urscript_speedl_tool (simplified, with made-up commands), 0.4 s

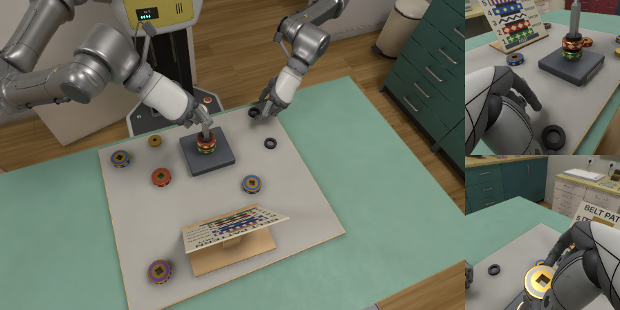R -62 541 454, 36 87 34, 69 0 -72, 29, tips 14 19 123, 17 80 124, 7 48 68, -11 46 60. L 99 696 610, -49 87 8, 17 0 99, 39, tips 13 -13 128, 16 -89 129, 7 -47 80, -11 -43 71. Base. Camera 1561, 2 84 53, 100 -3 0

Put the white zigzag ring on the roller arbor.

right: speedl(in_tool([0.012, -0.001, 0.054, -0.02, 0.00, 0.01]), a=5)
right: rq_move(222)
right: set_thumb([0.000, 0.000, 0.000])
right: set_index([0.000, 0.000, 0.000])
right: set_middle([0.000, 0.000, 0.000])
right: set_ring([0.000, 0.000, 0.000])
left: speedl(in_tool([-0.001, 0.000, 0.000, 0.00, 0.00, 0.00]), a=5)
left: rq_move(160)
left: set_thumb([0.000, 0.000, 0.000])
left: set_index([0.000, 0.000, 0.000])
left: set_middle([0.000, 0.000, 0.000])
left: set_ring([0.000, 0.000, 0.000])
set_base([0.000, 0.000, 0.000])
